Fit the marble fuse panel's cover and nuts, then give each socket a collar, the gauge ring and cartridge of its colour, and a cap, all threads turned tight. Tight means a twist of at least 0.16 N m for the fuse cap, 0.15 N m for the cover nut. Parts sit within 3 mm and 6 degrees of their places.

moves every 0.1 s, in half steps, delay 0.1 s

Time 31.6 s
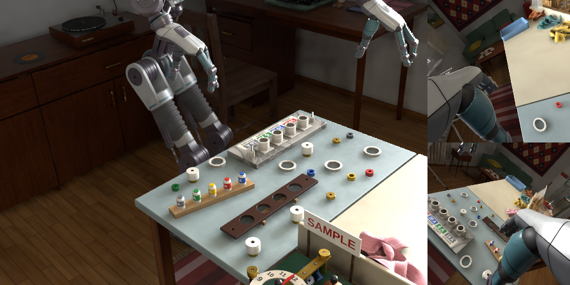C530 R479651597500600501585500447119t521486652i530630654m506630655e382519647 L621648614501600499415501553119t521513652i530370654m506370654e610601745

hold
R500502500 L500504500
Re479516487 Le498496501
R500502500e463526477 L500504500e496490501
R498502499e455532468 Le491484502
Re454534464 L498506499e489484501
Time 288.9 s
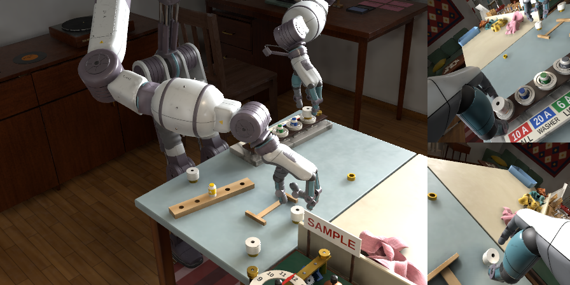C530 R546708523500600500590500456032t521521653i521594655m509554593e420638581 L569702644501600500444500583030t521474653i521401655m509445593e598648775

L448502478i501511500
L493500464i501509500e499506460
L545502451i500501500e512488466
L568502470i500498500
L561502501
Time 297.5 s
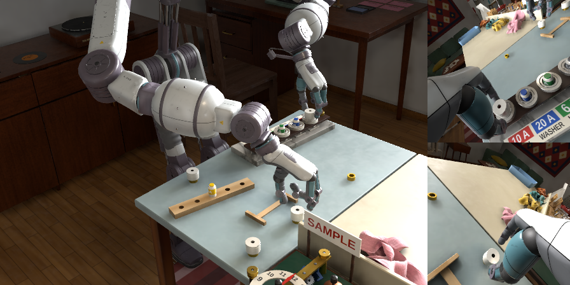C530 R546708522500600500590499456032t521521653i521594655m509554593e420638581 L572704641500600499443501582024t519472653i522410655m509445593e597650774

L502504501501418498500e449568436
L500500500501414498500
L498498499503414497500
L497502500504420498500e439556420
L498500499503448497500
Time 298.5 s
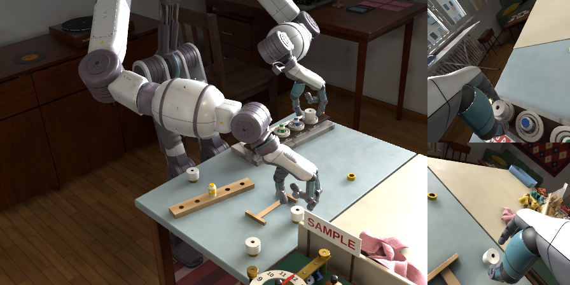C530 R546708523500600500590500456032t521521653i521594655m509554593e420638581 L572704641500600500400500503026t521474653i522410655m509445593e578671751

L500488500e509492495
L500474500e540462486
L500468500e573426477
L500470500502502501500e577418478
L502484501502514501500e552440499
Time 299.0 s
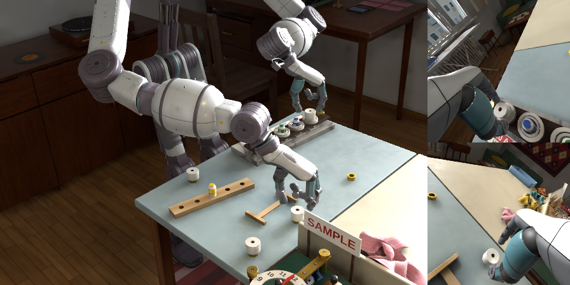C530 R546708522500600500590499456032t521521653i521594655m509554593e420638581 L571700641501600499400501503026t521474653i522409655m509445593e587663748

L500496500500528503500e535462521
L499498502500536503500
L497500503500538503500
L502498501500536500500
L501498498499536502500
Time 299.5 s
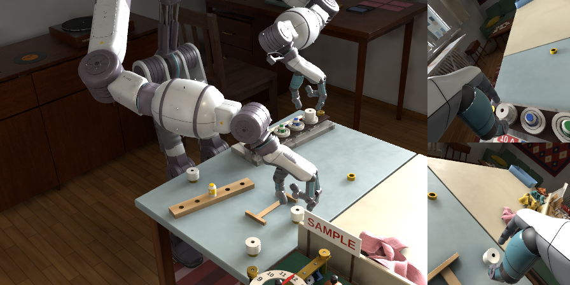C530 R546708523500600500590500456032t521521653i521594655m509554593e420638581 L571698641501600500404500527026t521474653i522410655m509445593e597652752

L500500500499536502500
L500500500499536502500e522468536
L499500502499538502500
L502498501499538502500
L502502501499536502500
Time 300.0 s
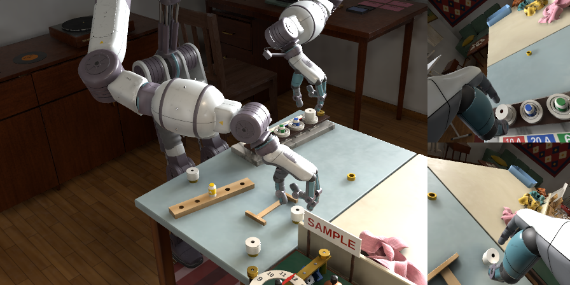C530 R546708522500600500590499456032t521521653i521594655m509554593e420638581 L571698641501600500418500558026t521474653i522410655m509445593e602644760

L500500500499536502500
L500498500499536502500e517468529
L500498500499534502500
L502500501499520502500
hold
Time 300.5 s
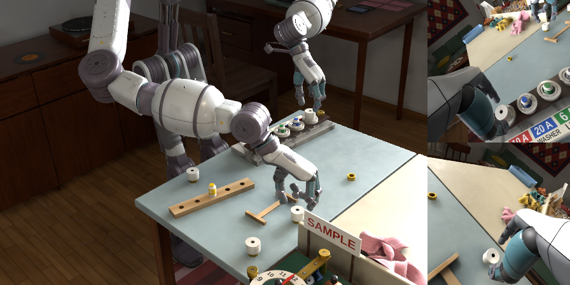C530 R546708522500600500590500456032t521521653i521594655m509554593e420638581 L571698641501600501442500581026t521474653i522410655m509445593e606637768

hold
L501500498500500500500
hold
L501500498
L508500496
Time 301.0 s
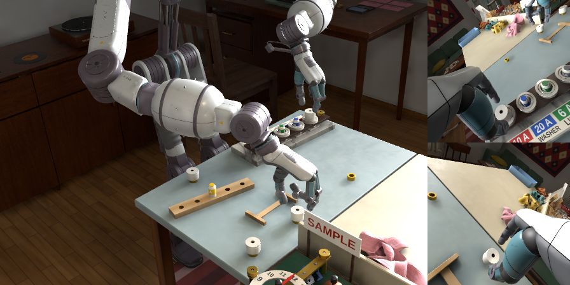C530 R546708522500600500590500456032t521521653i521594655m509554593e420638581 L572698641500600500444500583026t521474653i522410655m509445593e606636769

L515502494
L511508496
L504516498
L498520499
L500520500
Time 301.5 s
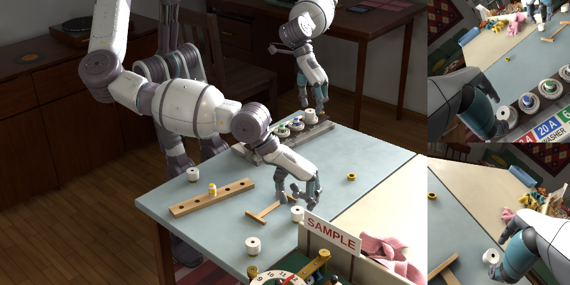C530 R546708522500600500590500456032t521521653i521594655m509554593e420638581 L574700640500600500444500583026t521474653i522410655m509445593e606636769

L500520500
L500518500
L499512502
hold
hold
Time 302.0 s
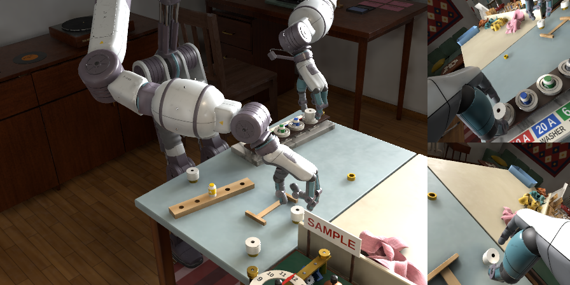C530 R546708523500600500590500456032t521521653i521594655m509554593e420638581 L574704640500600500444500583026t521474653i522410655m509445593e605638769

hold
hold
L501500498500466500500e490520477
L501500498500432500500
L498500499500418500500
L497502500503416500500e458564428
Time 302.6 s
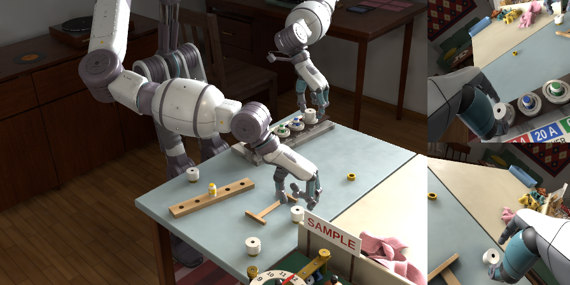C530 R546708523500600500590500456032t521521653i521594655m509554593e420638581 L574704640500600500426500568026t521474653i522410655m509445593e602643765

L497500500504416498500
L500500500503422497500
L497502500503450497500
L498500499503480497500
hold
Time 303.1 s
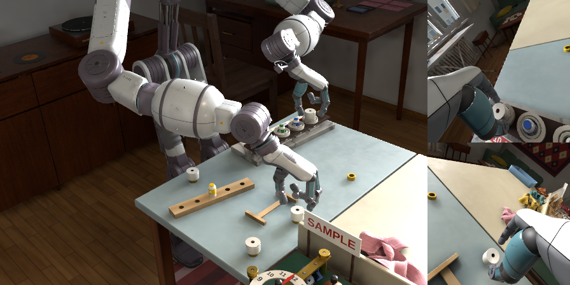C530 R546708522500600500590500456032t521521653i521594655m509554593e420638581 L573704640499600499400499507027t521474653i522410655m509445593e591658749

hold
hold
hold
L500502503t500497500i500504500
Lt500495500i500505500
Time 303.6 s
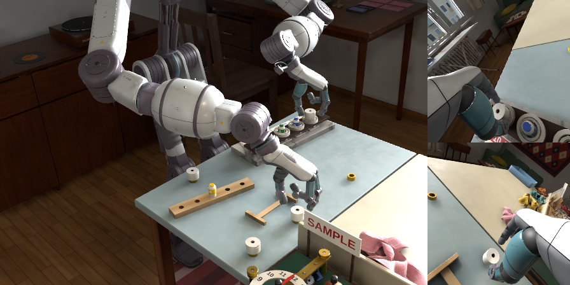C530 R546708522500600500590500456032t521521653i521594655m509554593e420638581 L574704640500600500400500505026t521474653i522410655m509445593e591658748

Li500505500
Lt500501500i501505500
L502500501i501505500
Li501505500
Li500505500
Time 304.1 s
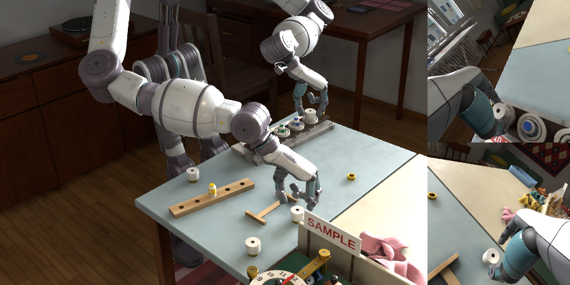C530 R546708522500600500590500456032t521521653i521594655m509554593e420638581 L574704641500600500400500505022t522474653i523418655m509445593e591658749

Li500505500
Lt500495500i500505499
Lt501484498i502513496m500500497
Lt502475494i504522492m500501496
L497500500500504500500t502474493i504524491e506492502
L500500500500524500500t502473493i505526491m500500496e520478519
L500500500500544500500m500500496
L500498500499554502500t500474493m500500496
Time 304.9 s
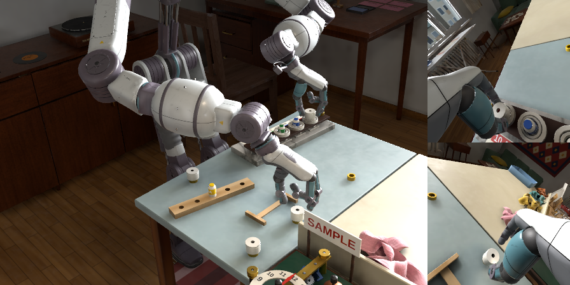C530 R546708522500600500590500456032t521521653i521594655m509554593e420638581 L574705641501600501401500512017t523471653i523420655m509446588e593656750

L500498497499554502500t498475493m500500496e535456549
L500500500500488500500
Lt494475493m500500496
R497506497
Lm500499497
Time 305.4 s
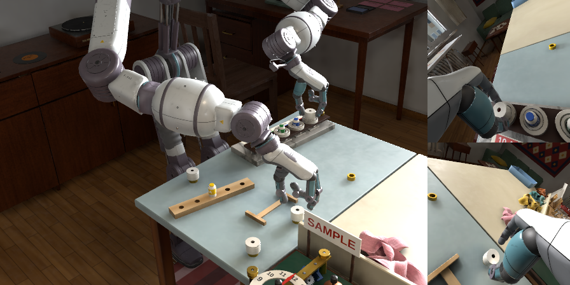C530 R546708523500600500590500456032t521521653i521594655m509554593e420638581 L574705641501600501403500526017t524471653i525420655m509446583e595653754

hold
L500500500500504500500
L500500500500514500500
L500500500500524500500
L500500500500530500500
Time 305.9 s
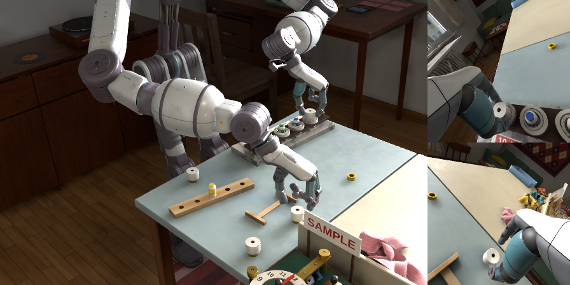C530 R546708523500600500590500456032t521521653i521594655m509554593e420638581 L574704641501600501404501529018t525471653i525420655m509445580e596653754

L500500500500492500500
hold
hold
hold
hold
